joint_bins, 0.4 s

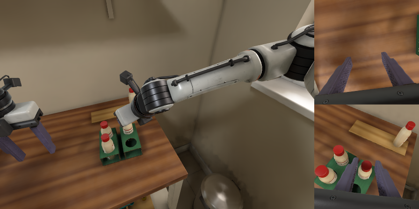R joints 106 30 -111 114 53 -55 77, 552 -35 983, 63 27 -73, 39 -92 0, 39. L joints 103 45 -102 92 -81 87 -133, 501 246 967, 0 0 -100, 2 -100 0, 71. Torso joints 368. Base. Camera 152 -27 1349, 75 -24 -62, -31 -95 0

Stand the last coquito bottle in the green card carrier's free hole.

133 128 132 89 164 145 80 79 128 128 128 128 128 128 128 140 129 128 128 128
